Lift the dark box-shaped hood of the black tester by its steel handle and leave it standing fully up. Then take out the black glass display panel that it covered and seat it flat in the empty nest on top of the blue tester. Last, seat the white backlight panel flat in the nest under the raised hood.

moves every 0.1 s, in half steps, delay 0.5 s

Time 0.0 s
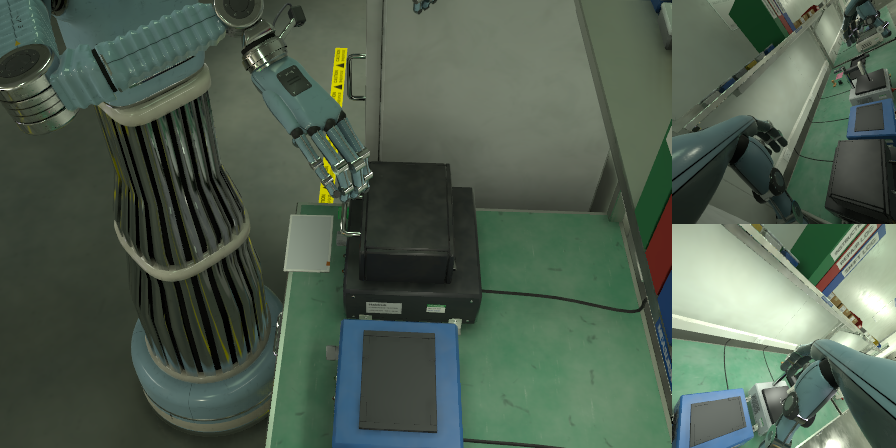C549 R492694451500600500566500425108t516523626i525655627m507655627r489656622l472656603e395662454 L521690559500600500434500575108t516477626i525345627m506345627r489344622l472344603e489685651

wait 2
Rr500488503l500497502
Rr499453501l502470515
Ri501500500r500421477l507429508
Rr501426450l509413472
Rr501458453l504442448
Rr501488477l502478458
Rr501499496l501497482
Rr501499497l502500497
Rr501499497l502500497
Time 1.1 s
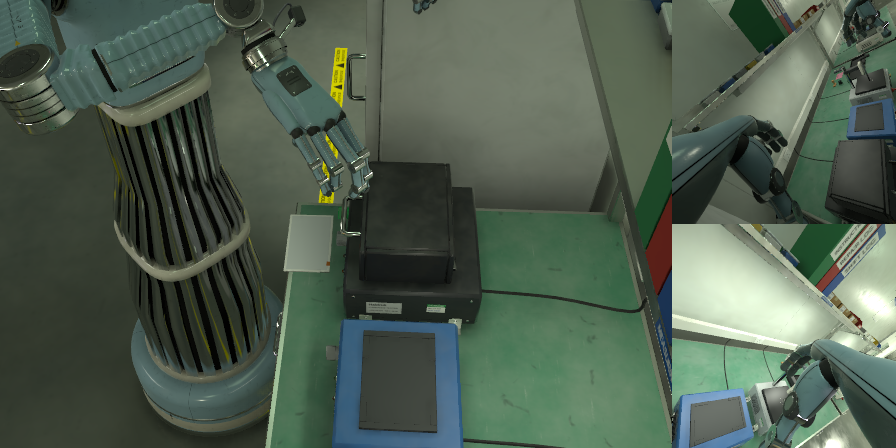C549 R492694451500600500566500425108t516523626i525655627m507655627r488605621l475620618e395662454 L521690559500600500434500575108t516477626i525345627m506345627r489344622l472344603e489685651

Rt500507501i500489500m500489500r500499496l501500495 L492490500501498501500
Rt500509502i500488500m500488500 L480468500506494506500
Rt500511500i500488500m500488500 L468448498510490510500
Rt500510500i500488500m500488500 L455430496511486514500
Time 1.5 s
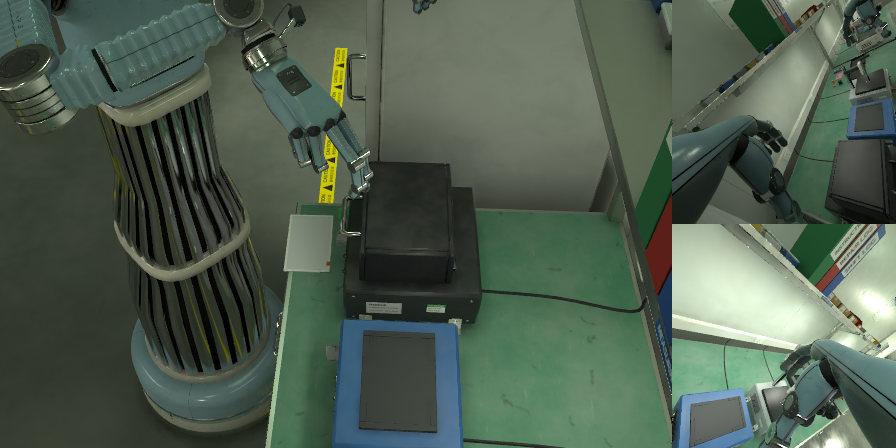C549 R492694451500600500566500425108t516523627i526655627m507655627r490564576l479560568e395662454 L521690559500600500434500575108t516477626i525345627m506345627r489344622l472344603e489685651

Rt500511500i500488500m500488500 L449420496514484517500
Ri500488500m500488500 L448418498514482517500
Ri500488500m500488500 L448418498514482517500
Rt500505498i500488500m500488500 L448418498514484517500
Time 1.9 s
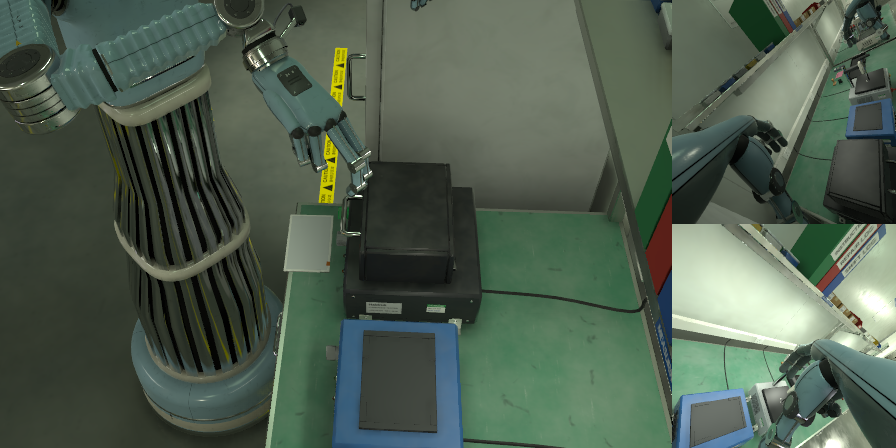C549 R492694451500600500566500425101t516528627i526646627m506646627r490563572l479560563e396662454 L519687559498600502432497574108t516477626i525345627m506345627r489344622l472344603e490681650

Rt500506500i500488500m500488500 L448418498514484517500
Rt500511500i500495500m500495500 L448418498514484517500
Rt500512500i500496500m500495500 L452424496512484516500
Rt500512499i500498500 L460438496511488514500
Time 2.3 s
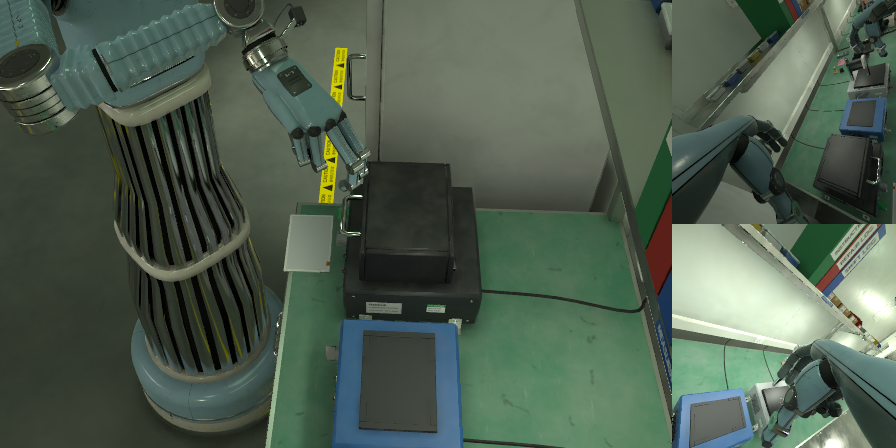C549 R492694451500600500566500425073t516540628i526629627m506630627r490563572l479560563e396662454 L506669559484598511424481562108t516477626i525345627m506345627r489344622l472344603e495651642

Rt500511499 L472458499507492510500
Rt500502500i500497500m500497500r500500499l501500499 L487480501
Rt500503500i500499500m501500500r500501500l501500500
Rt500502500m500501500
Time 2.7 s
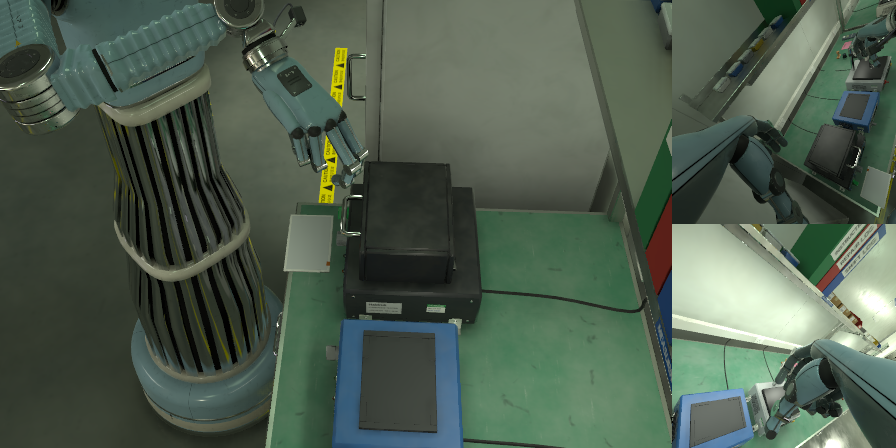C549 R492694451500600500566500425054t516547628i526617627m506618627r490563572l479560563e396662454 L496653559471594517421466551108t516477626i525345627m506345627r489344622l472344603e491634635

Ri500501500m500501500
hold
R500502503503500497500
R503508509507502496500
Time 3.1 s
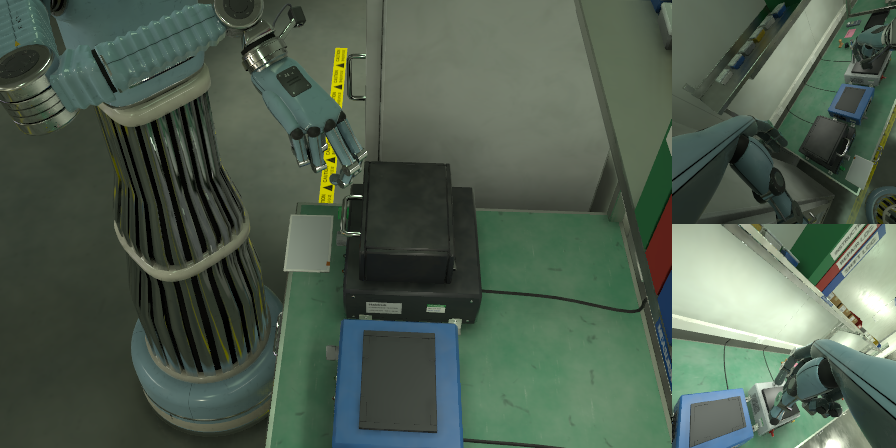C549 R492694451500600500566500425038t516560627i526614627m506614627r490563571l479560563e396662454 L489643558463591520420458544108t516477626i525345627m506345627r489344622l472344603e486624630

R507514516513504493500e500502500
R512522521519504488500e496506498
R514526529526506484500e494514497
R515532536533508482500e496518498
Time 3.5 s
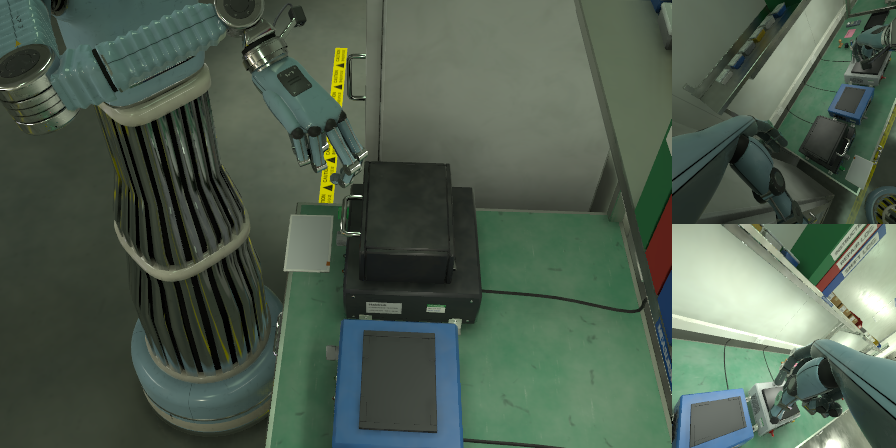C549 R492694451500600500566500425036t516562627i526615627m507615627r491563572l479560563e395662454 L489643558463591520421458544108t516477626i525345627m506345627r489344622l472344603e486624630

R516534543537510481500e494514497
R517540550544514480500e490516496
R517538556551518478500e492520497
R514540561558520480500e492524497
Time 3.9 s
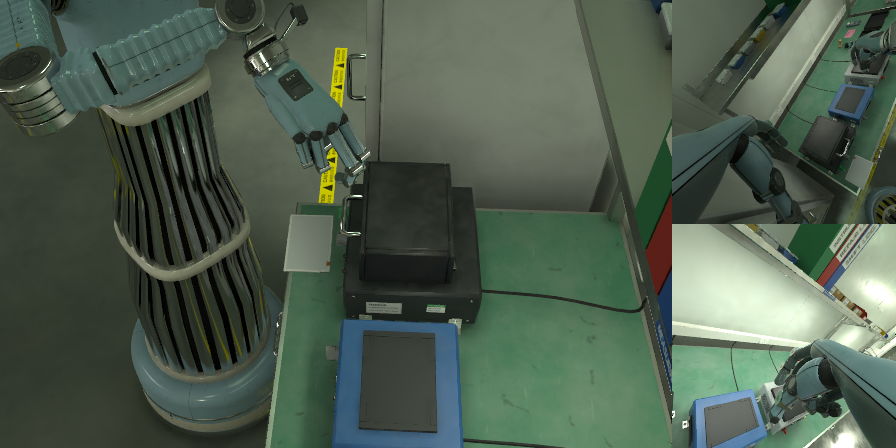C549 R495698456508599512564505423036t516562627i526615627m507615627r491563572l479560563e395664454 L489643559463591520421458544108t516477626i525345627m506345627r489344622l472344603e486624630

R511538567567522480500e489526497
R507538571574526482500e486530497
R506534572578530486500e487530498
R501532574585534490500e487528498
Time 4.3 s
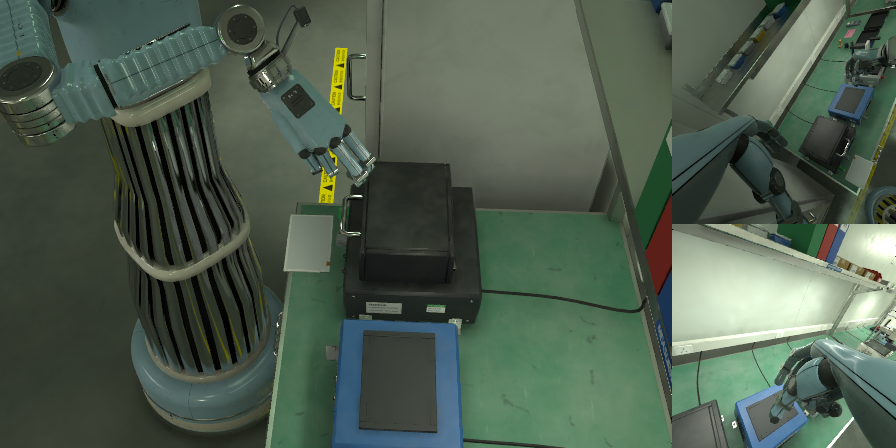C549 R499704466522590537559517421036t516562627i526615627m507615627r491563572l479560563e394667454 L489643558463591520421458544108t516477626i525345627m506345627r489344622l472344603e486624630

R497528572592536495500e484530498
R493524568596538502500e483534500
R489518566602538508500e484532501
R486516563606540512500e482532501
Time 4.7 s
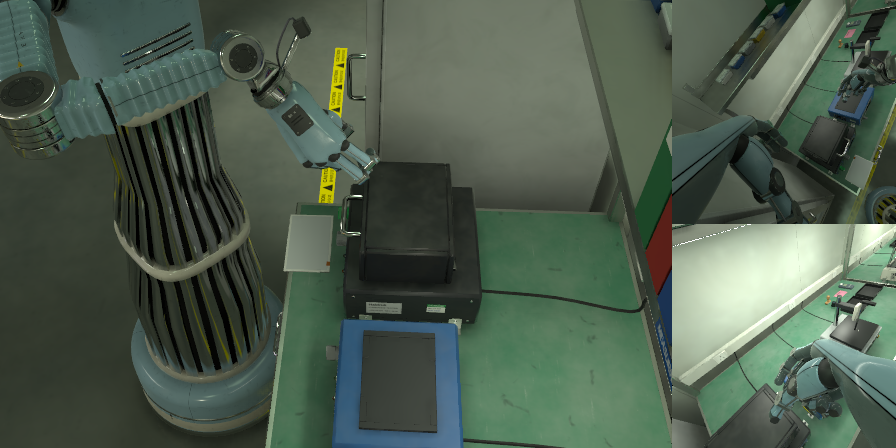C549 R502712482543558569550548428036t516562627i526615627m507615627r491563572l479560563e392673453 L489643558463591520421458544108t516477626i525345627m506345627r489344622l472344603e486624630

R485512556607540519500e482532501
R482510551608538523500e480532502
R481508543611538526500e482532504
R479506536611536529500e479530504
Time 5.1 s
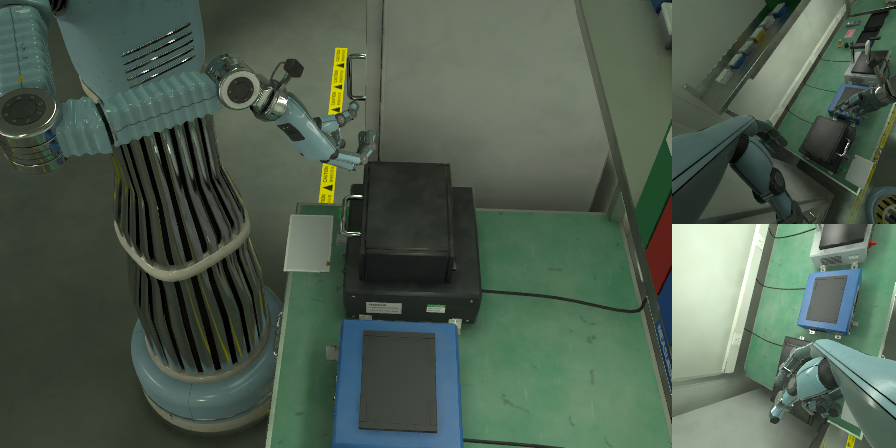C549 R503715499566503575536586465036t516562627i526615627m507615627r491563572l479560563e389680453 L489643558463591520421458544108t516477626i525345627m506345627r489344622l472344603e486624630

R478506532610532531500e480530505
R480504528608530532500e480532505
R478504524607526533500e481530507
R478500518605524532500e483524505
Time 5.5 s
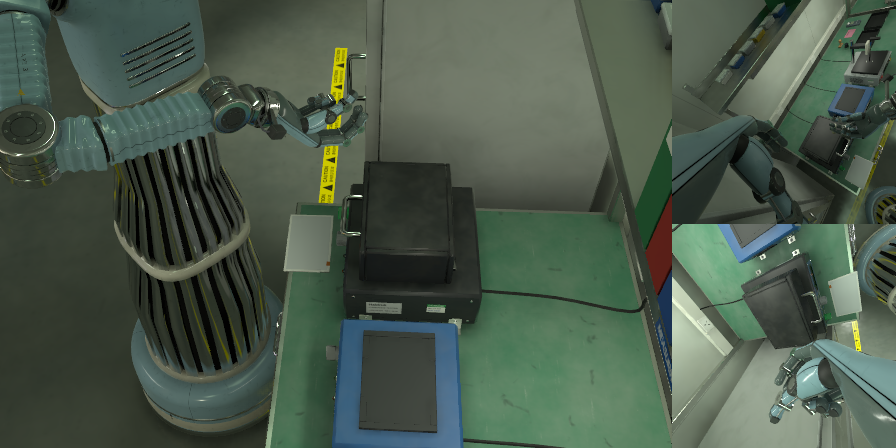C549 R501717511589465528521588543036t516562627i526615627m507615627r491563572l479560563e384689454 L489643558463591520421458544108t516477626i525345627m506345627r489344622l472344603e486624630

R481500510601524530500e483522505
R481502507598520527500e481528510
R482504501593518525500e481526510
R483504497586516520500e483524508
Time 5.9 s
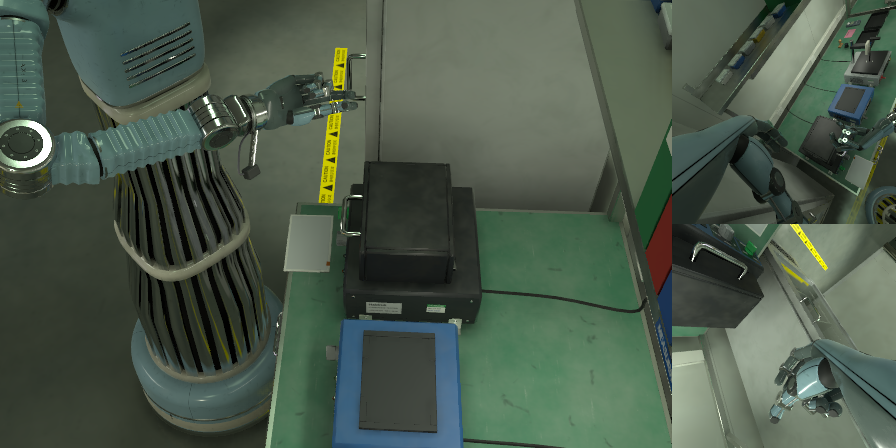C549 R498719514597482484522541588036t516562627i526615627m507615627r491563572l479560563e380694455 L489643558463591520421458544108t516477626i525345627m506345627r489344622l472344603e486624630

R485504493580516517500e486522508
R486504491573514516500e486518508
R486506488565512513500e487516507
R488506487558512511500e489514505
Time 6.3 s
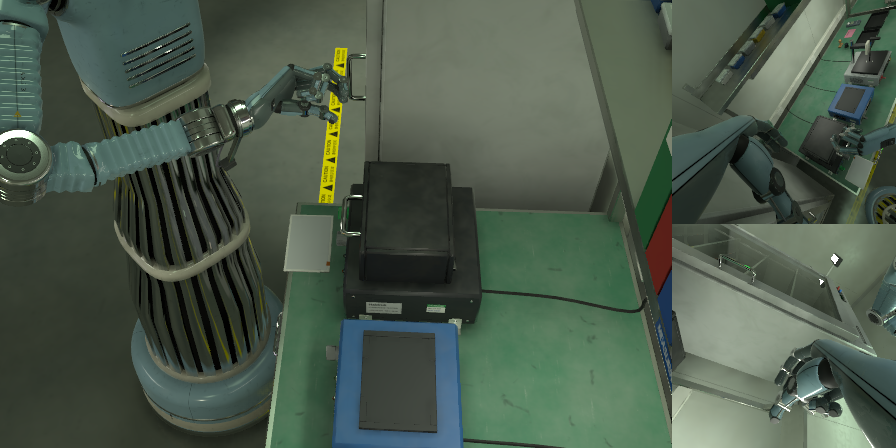C549 R493721515591527469538473589036t516562627i526615627m507615627r491563572l479560563e376700456 L489643558463591520421458544108t516477626i525345627m506345627r489344622l472344603e486624630

R489506488549512508500e491512505
R490504490539510506500e494510506
R493506493532506505500e493508504
R494504494523504503500e496506504
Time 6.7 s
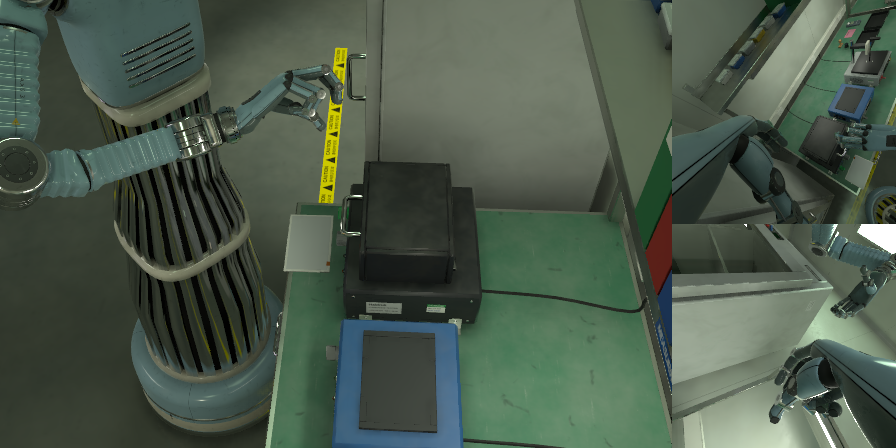C549 R489724515581557489555431547036t516562627i526615627m507615627r491563572l479560563e372705458 L489643558463591520421458544108t516477626i525345627m506345627r489344622l472344603e486624630

R496502496513504502500e497504503
R497502497506502500500
R500500500
hold
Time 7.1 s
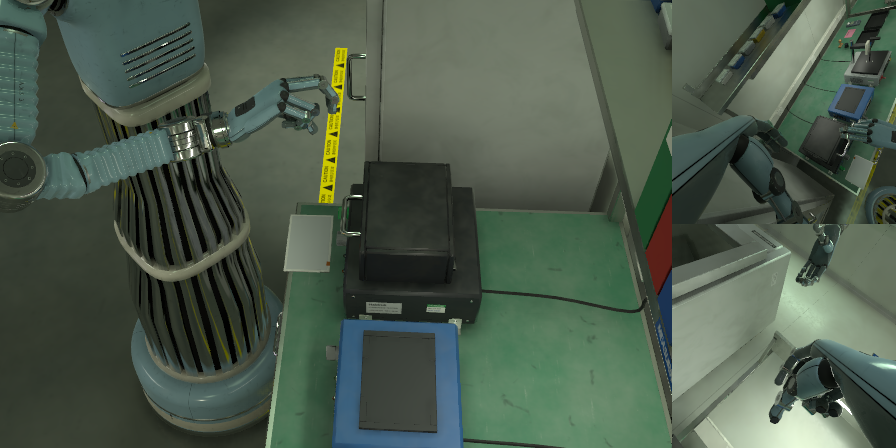C549 R486725513577564505563424516036t516562627i526615627m507615627r491563572l479560563e370707459 L489643558463591520421458544108t516477626i525345627m506345627r489344622l472344603e486624630

hold
hold
R500502500e496510504 L500502500
R500510500e481538515 L500510500e499508499
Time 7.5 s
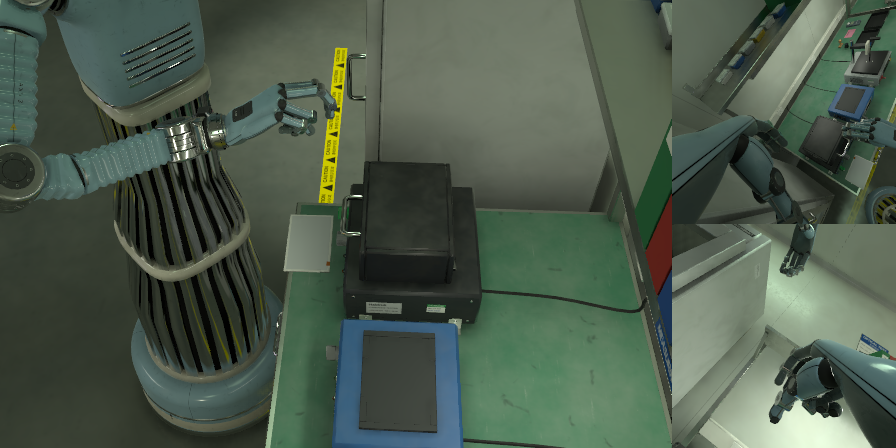C549 R486726512576564509564423507036t516562627i526615627m507615627r491563572l479560563e369708459 L489643558463591520421458544108t516477626i525345627m506345627r489344622l472344603e486624630

R499522499e473562523 L500520500e494516500
R497530500e473574526 L497530500e491524503
R499538501e474582531 L497538500e493532504
R500546500e474586536 L500546500e496538504
R500548500e478584538 L503548500e497540503
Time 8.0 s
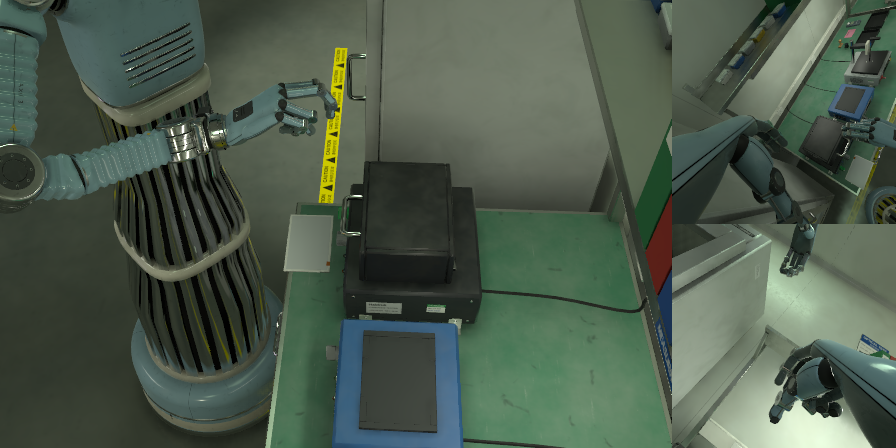C549 R486726512576564509564423508036t516562627i526615627m507615627r491563572l479560563e369709460 L489643558463591520421458544108t516477626i525345627m506345627r489344622l472344603e486624630

R500544500e481576532 L501544501e497540503
R500540500e487568527 L499540501e497538500
R499540499e491562522 L499540499e499536499
R499538499e491556517 L499538499e497536497
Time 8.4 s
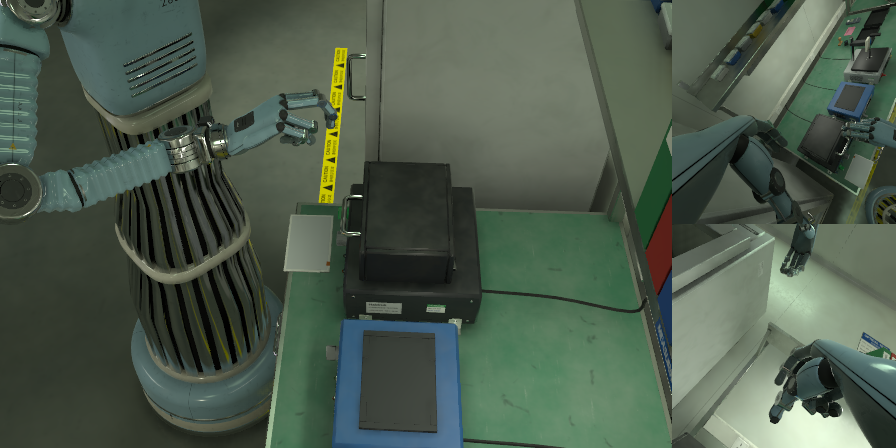C549 R486733512576564509564424508036t516562627i526615627m507615627r491563572l479560563e363724465 L489650558463591520421458544108t516477626i525345627m506345627r489344622l472344603e485630631

R500538500e494558517 L500538500501500501500e499536499
R499540501e494560520 L500540500e499538499
R499540501e495556515 L500538500e499538499
R500538500e497554514 L500538500e500540500
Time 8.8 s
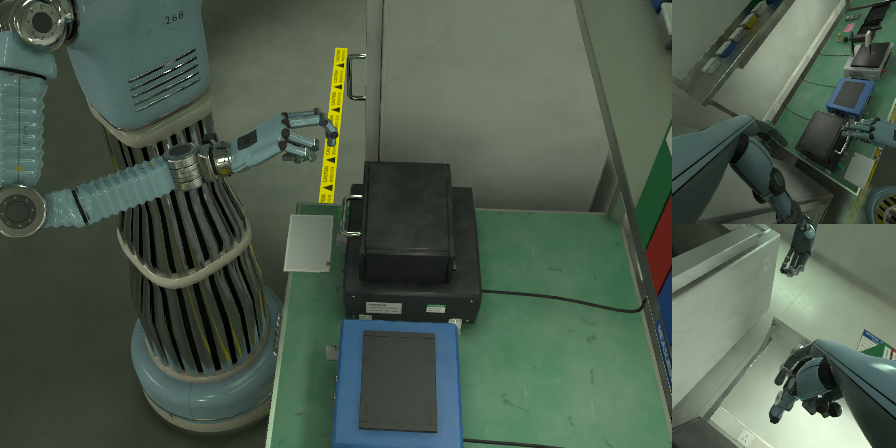C549 R486743512576564509564423508036t516562627i526615627m507615627r491563572l479560563e359741472 L489660558463591520421458544108t516477626i525345627m506345627r489344622l472344603e484639632

R500540500e495554515 L500540500e500540500
R500540500e498550510 L500540500e500540500
R500538500e498548507 L500538500e500540500
R500538500e498550510 L499538499e501540499
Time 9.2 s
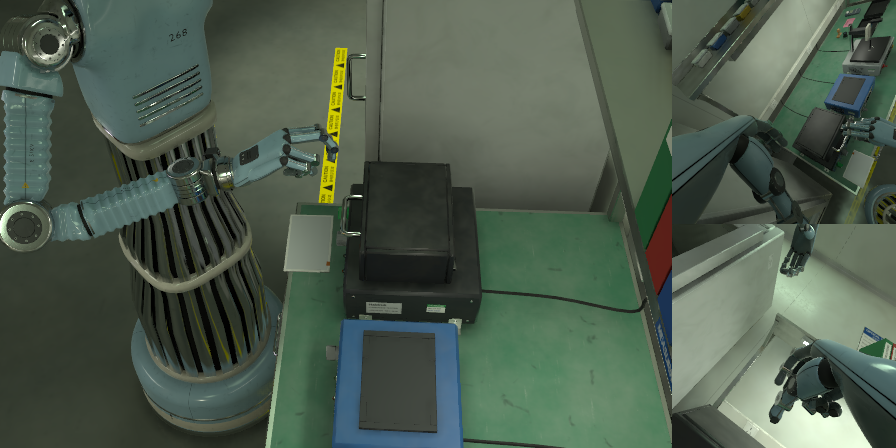C549 R486754512576564509564423508036t516562627i526615627m507615627r491563572l479560563e357758477 L489671558463590521421457544108t516477626i525345627m506345627r489344622l472344603e484649632

R500540500e498552513 L499540499e501540499
R500540500e497550511 L500540500e501542499
R499540501e497548508 L499538501e501540499
R499538501e498548507 L499538501e501540499
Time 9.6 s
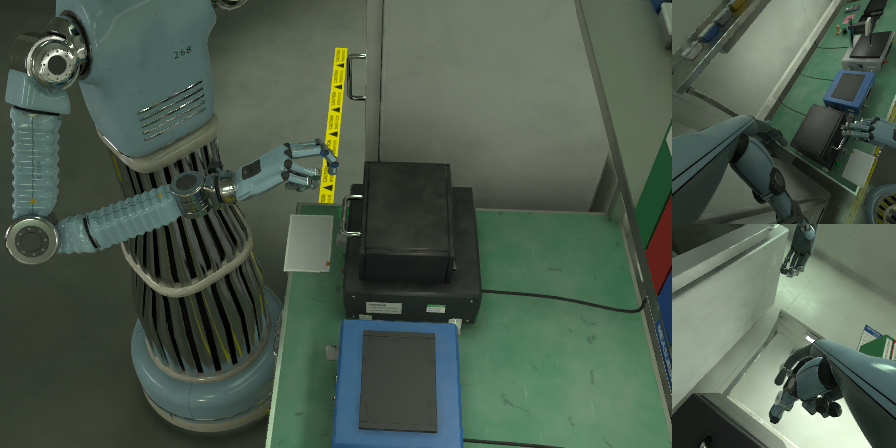C549 R486761512576564509564423508036t516562627i526615627m507615627r491563572l479560563e357766479 L490678558463590521421457544108t516477626i525345627m506345627r489344622l472344603e484656632

R499538499e500548508 L499540501e501540499
R500534500e500546506 L500536500e499538499
R499526501e503542497 L500526500e496534496
R500516500e501530499 L499516501e493522498
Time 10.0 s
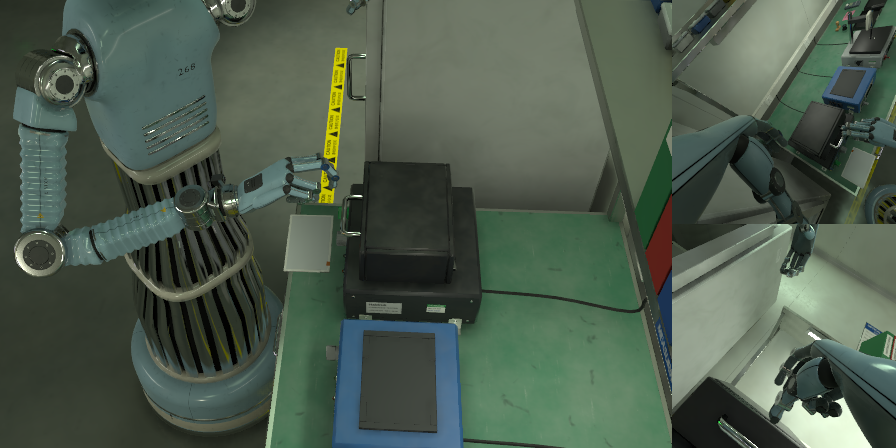C549 R486771512576564509564423508036t516562627i526615627m507615627r491563572l479560563e356780482 L490688558463590521421457544108t516477626i525345627m506345627r489344622l472344603e485668631

Re500516506
R499500501 L497500500499500499500
hold
hold
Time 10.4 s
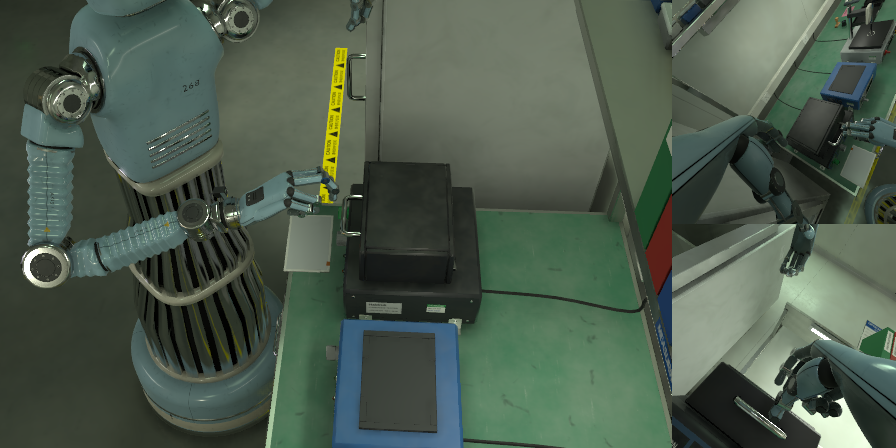C549 R486779512576564509564423508036t516562627i526615627m507615627r491563572l479560563e356788483 L490696558463590521421457544108t516477626i525345627m506345627r489344622l472344603e485675631

hold
R514514500
R525524501
R528528501
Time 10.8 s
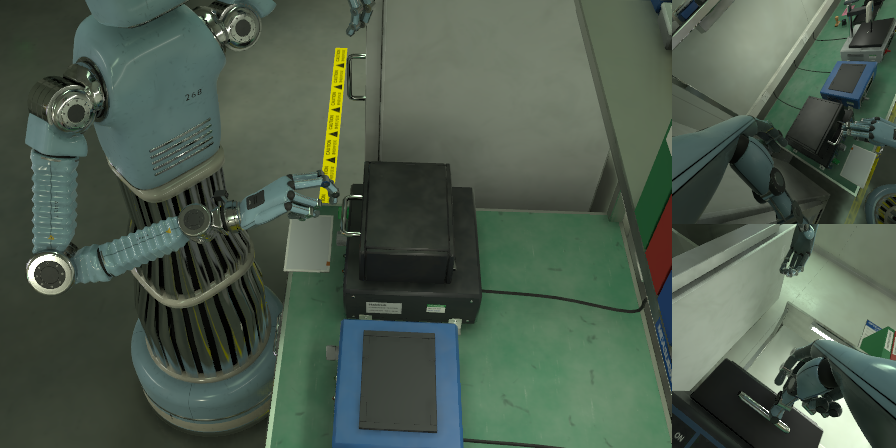C549 R486781512576564509564423508036t516562627i526615627m507615627r491563572l479560563e356792483 L489698558463591520421458544108t516477626i525345627m506345627r489344622l472344603e484677631

R527526502
R523520500
R517516500
R514514500
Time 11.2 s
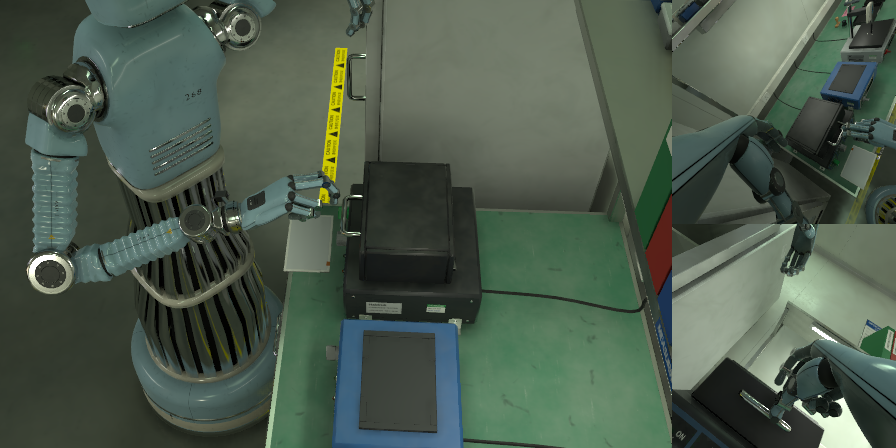C549 R488783512576564509564423508036t516562627i526615627m507615627r491563572l479560563e358794486 L489698558463591520420458544108t516477626i525345627m506345627r489344622l472344603e484678631

R513512499
R507506499
hold
hold
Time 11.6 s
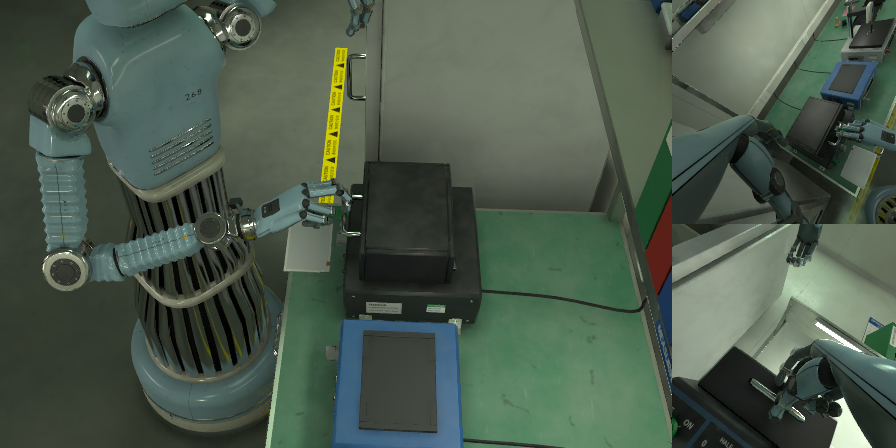C549 R493788512576564509564423508036t516562627i526615627m507615627r491563572l479560563e363797490 L489698558463591520420458544108t516477626i525345627m506345627r489344622l472344603e484678631

Rt500504499i500495500m500495500
hold
Rt500504499i500495500m500495500
Rt500505502i500495500m500495500
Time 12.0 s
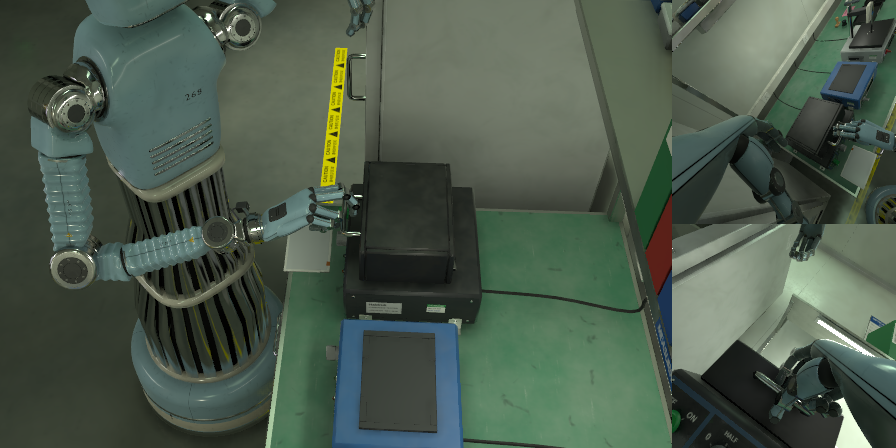C549 R496790512576564509564423508036t516562627i526615627m507615627r491563572l479560563e364798491 L489698558463591520420458544108t516477626i525345627m506345627r489344622l472344603e484678631

Rt500505500i500495500m500495500
Rt500506499i500495500m500495500
Ri500495500m500495500
Ri499500500m500495500
R500502500i500501500m500495500
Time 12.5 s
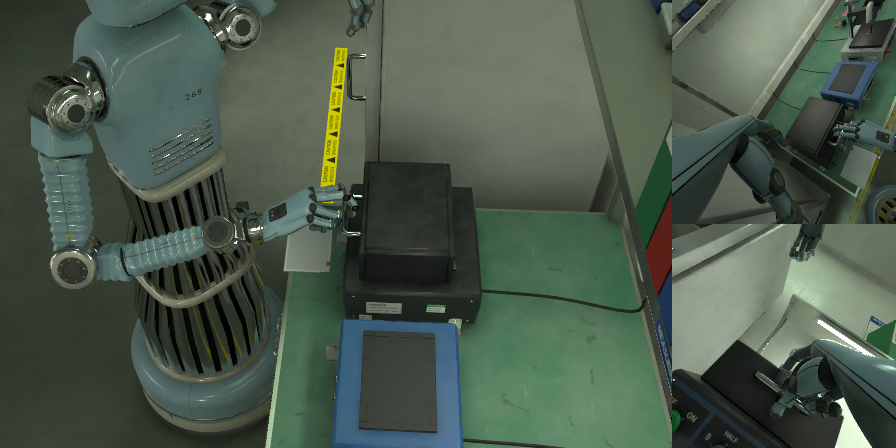C549 R496790512576564509564423508027t516567626i526610627m507610627r491563572l479560563e364798491 L489698558463591520420458544108t516477626i525345627m506345627r489344622l472344603e484678631

Rm501500500
Rt499504500m500501500
hold
Rt500504500
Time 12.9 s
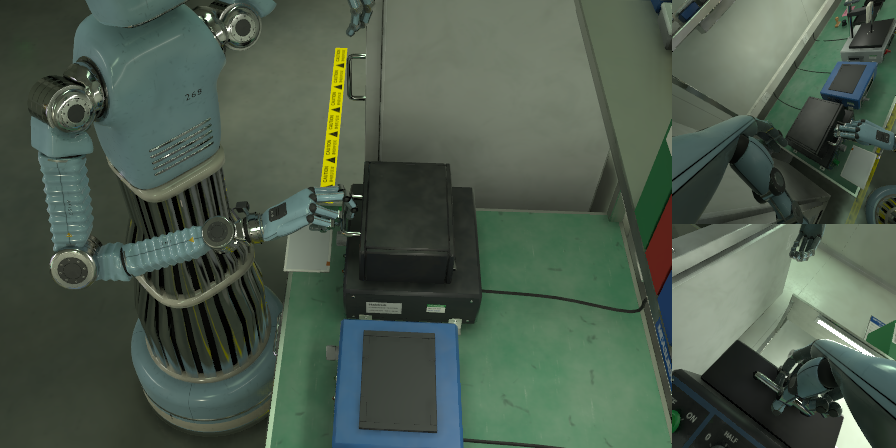C549 R496790512576564509564423508014t517574626i526605628m507603627r491563572l479560563e364798491 L489698558463591520420458544108t516477626i525345627m506345627r489344622l472344603e484678631

Rt500499500
Rt500502499i500499499m500499499
Rt500506498i499496499m500497499r500500498l501500499
Rt501511496i499493498m500494497r500500496l501500497
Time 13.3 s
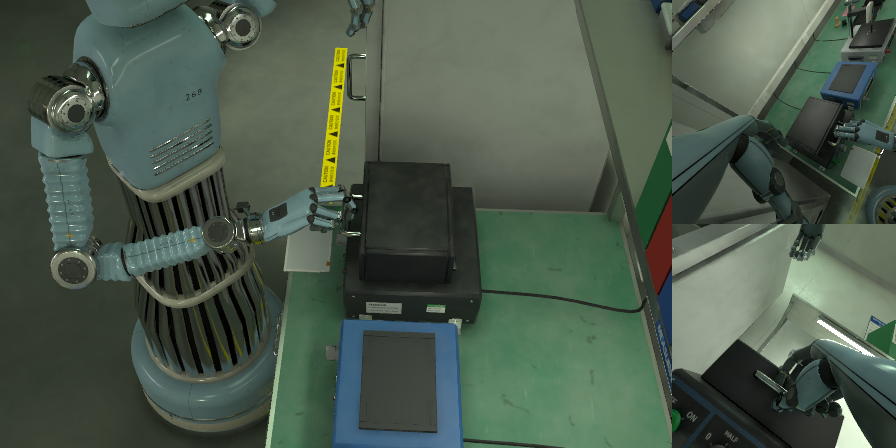C549 R496790512576564509564423508012t516576627i526607628m507603628r491563572l479560563e364798491 L489698558463591520420458544108t516477626i525345627m506345627r489344622l472344603e484678631

Rt502515494i498490498m500490497l501500496
Rt502514494i498490498r500500496l501500496
Rm499491497r500500496l501500496
R496494501500500500500i499490498r499500496
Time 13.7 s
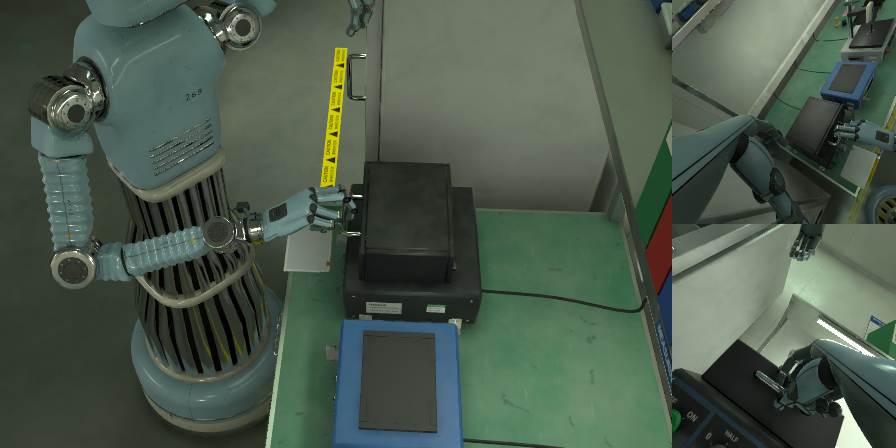C549 R496790512576564509564423508009t516579626i526607627m507603627r491563572l479560563e364798491 L489698558463591520420458544108t516477626i525345627m506345627r489344622l472344603e484678631

Rt501511495r499500496l501500497
Ri499491497r499500496l500500497
R494488503
R497478503500500500500m500494498r500500496l500500497
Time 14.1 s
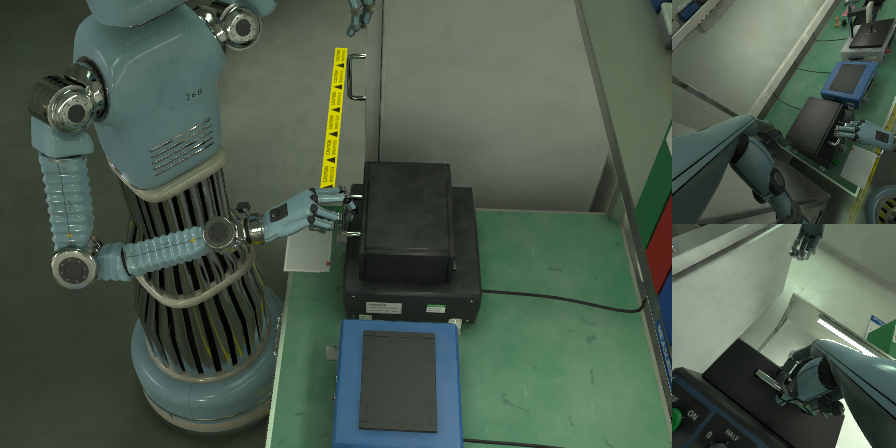C549 R496791512576564509564424507001t516585624i525604627m507600627r491563568l479561559e364798491 L490698558463591520421458544108t516477626i525345627m506345627r489344622l472344603e484678631

R501464501500500503500
R506452500500498506500i499491497r500501498l500501497
R508446500498498507500
R514442500498498510500i499491497r499502499
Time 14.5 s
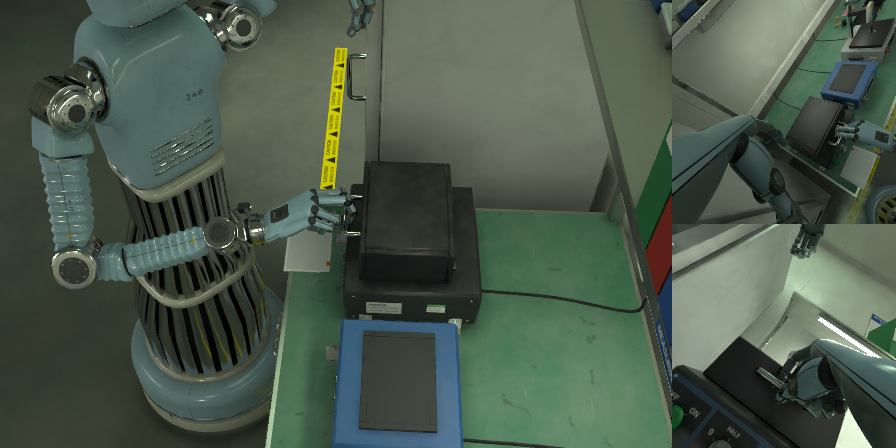C549 R496791512575565509565424507000t517587623i525603627m506597626r491562563l479561555e365798491 L490698558463591520421458544108t516477626i525345627m506345627r489344622l472344603e484678631

R518436499498498510500
R524432499498498513500t500509496m499495498r499502499
R530430499497500514500
R535424499497500514500e578404442
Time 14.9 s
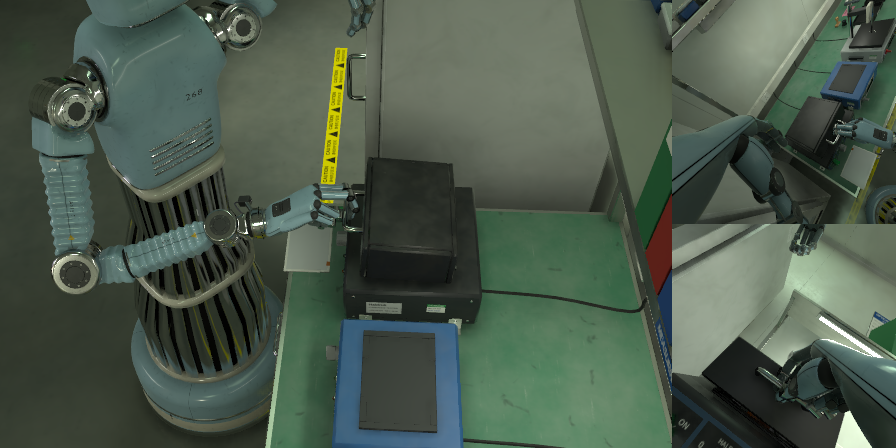C549 R498787512573568509567426507000t517588623i525602627m507596626r491562559l478561552e368793483 L490698558463591520421458544108t516477626i525345627m506345627r489344622l472344603e484678631

R542424498498498516500t500513493i499488497m500492497e580394451
R551426498498498516500e579392463
R555430497497498514500m500492497e575394477
R561434497497498514500e575392489
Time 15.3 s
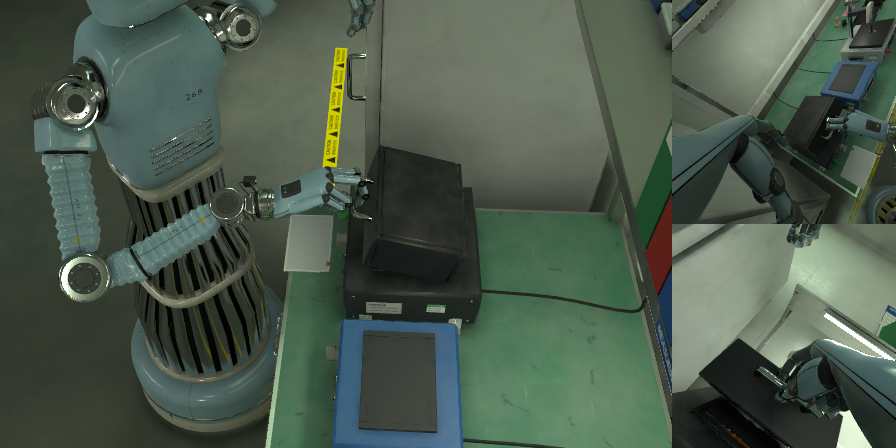C549 R503774512565575508575434508000t517588623i525601627m506595626r490564558l478562551e384775464 L490698558463591520420458544108t516477626i525345627m506345627r489344622l472344603e484678631

R565438498498498516500e572394500
R567444497498500516500e566400511
R569450497497500514500e562406521
R568456499498498513500e559414529
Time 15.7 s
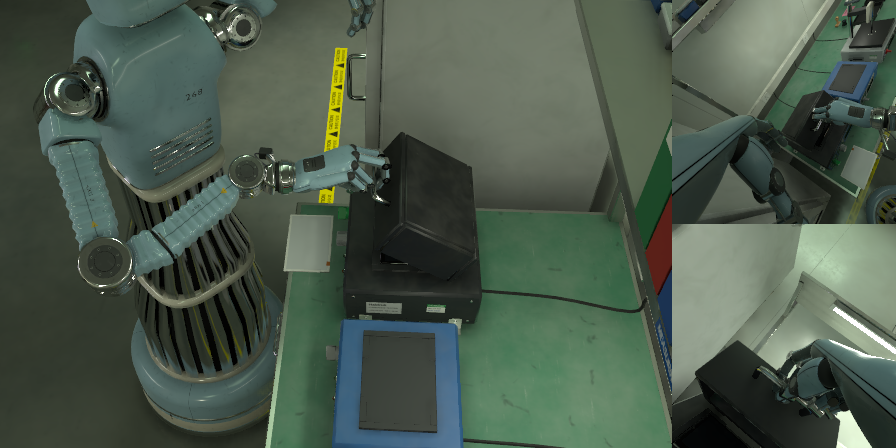C549 R514762511555584506583445509000t517588623i526599627m506593626r490564558l478562551e401753457 L490698558463591520420458544108t516477626i525345627m506345627r489344622l472344603e484677631

R567462497498498513500e553424535
R562468498498500510500e549434539
R557474498498500510500
R551478498500500508500
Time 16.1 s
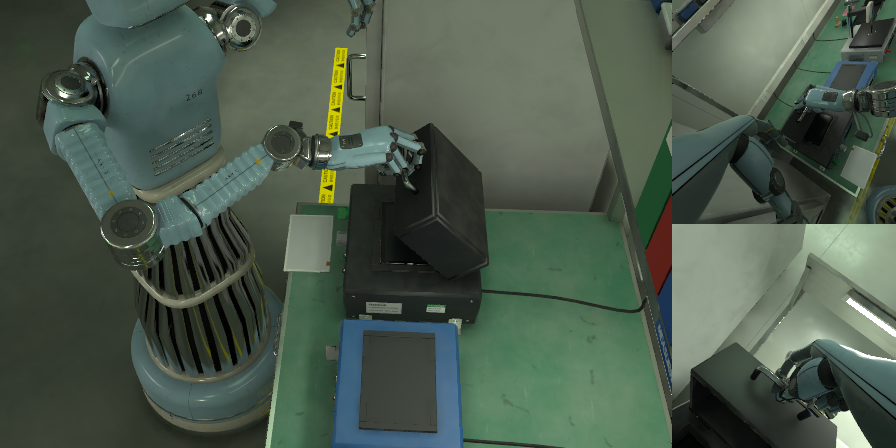C549 R529752510543590505590457510000t517589623i526597627m506593626r490564558l478562551e416732459 L490698558463591520420458544108t516477626i525345627m506345627r489344622l472344603e484678631

R545480498500500506500
R535482499498500504500
R528484501499500501500
R516484502500500500500
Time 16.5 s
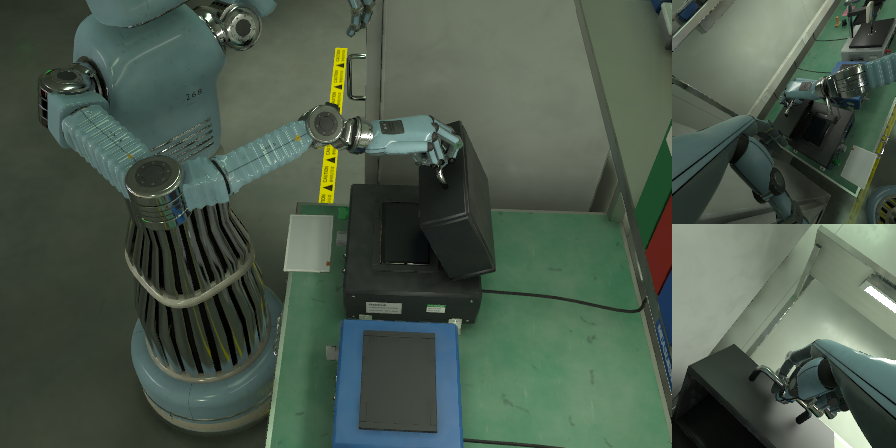C549 R541748509533594504594467511000t517589623i526597627m506593626r490564558l478562551e425721466 L490698558463591520420458544108t516477626i525345627m506345627r489344622l472344603e484678631

hold
R496482501
Rt501514493
R499490501t501511495i498494498m500495498
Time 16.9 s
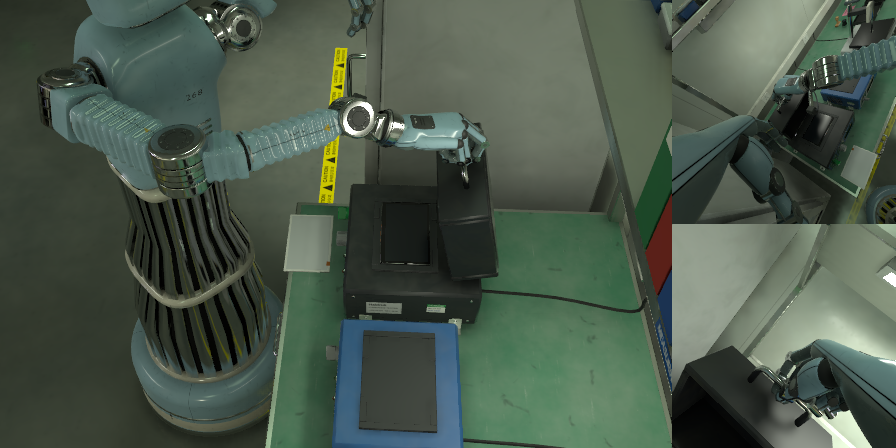C549 R551747509526597503596474511000t517588623i526597627m506593626r490564558l478562551e433714475 L490698558463591520420458544108t516477626i525345627m506345627r489344622l472344603e484678631

Rt500504498i499498499m500498499
Rt500499500i500501500m500501500
Rt500497500i500503499m500503499
R496492501t500496499i500505500m500505500
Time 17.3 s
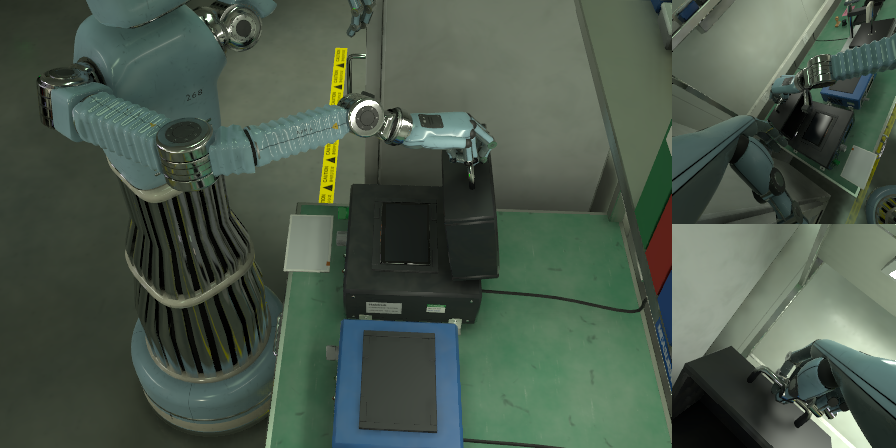C549 R554747509525597503596475511000t517588623i526597627m506593626r490564558l478562551e435714477 L490698558463591520421458544108t516477626i525345627m506345627r489344622l472344603e484678631

Rt499491503i501513500m500516500r500499506l501499505
Rt499478502i501516499m500519500r500499505l501499504
Rt500485501i500514498m500518499r500499509l502499508
Rt500489500i499504499m500506500l501500504
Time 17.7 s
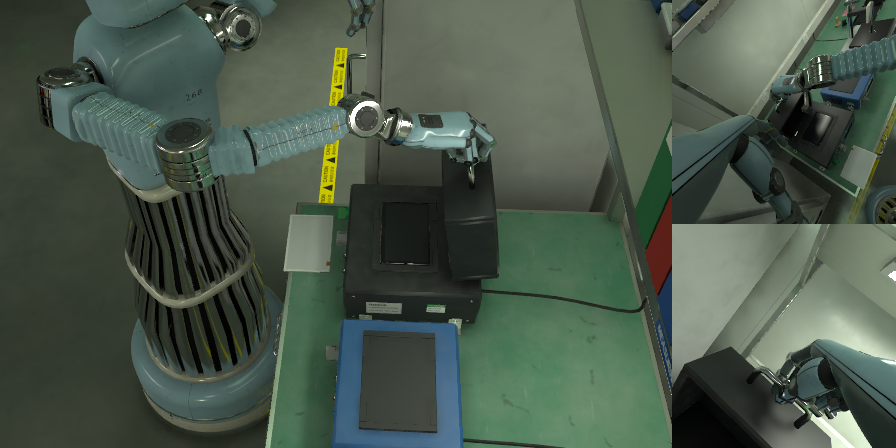C549 R554747509525597503596474511000t517585624i526598628m507593627r490564558l478562551e435714477 L490698558463591520421458544108t516477626i525345627m506345627r489344622l472344603e484678631

R499504499t500499500i499498500m500499500r500501505l501501504
Rt500501501i500496501m500496501r500500503l501500502 L499498501
Rr500500503l501500502
Rt500502498l501500502
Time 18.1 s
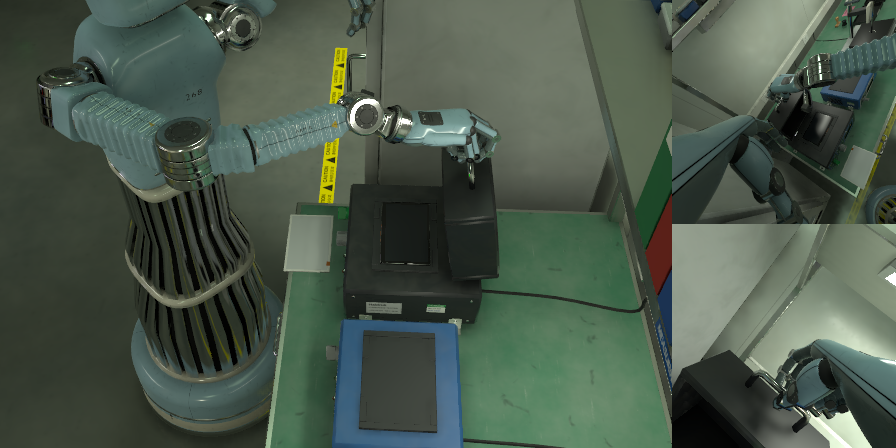C549 R554745509526596503596474511018t516575627i526610628m507608627r490563562l478561555e435713477 L489698558463591520420458544108t516477626i525345627m506345627r489344622l472344603e484678631

Rt500500499r500500502l501500502
hold
R500496500t500496500i500504500m500504500
R500480500t500484501i500516500m500516500
